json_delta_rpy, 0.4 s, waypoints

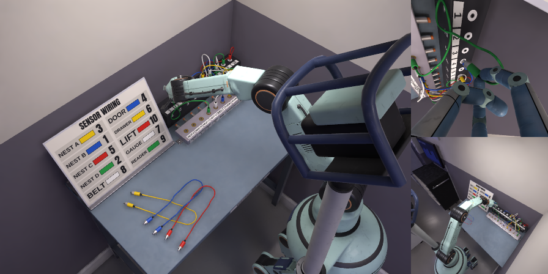R 697 26 195, 60 -38 -71, 70 -19 69, 15, tips 0 28 101, 9 4 144, -7 4 143. Base. Camera -89 673 1240, 41 -43 -80, -72 -70 0

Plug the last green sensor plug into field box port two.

{"arm": {"position": {"x": 38.0, "y": -13.2, "z": -36.0}, "rotation": {"roll": 5.0, "pitch": -8.6, "yaw": 3.9}, "grip": 0.00, "thumb": {"thumb_x": 0.0, "thumb_y": -0.1, "thumb_z": 0.1}, "index": {"index_x": -10.7, "index_y": -0.3, "index_z": -4.8}, "middle": {"middle_x": 10.7, "middle_y": -1.1, "middle_z": -5.5}}, "base": {"forward": 0.5, "left": -0.1, "turn_left": 0.0}}
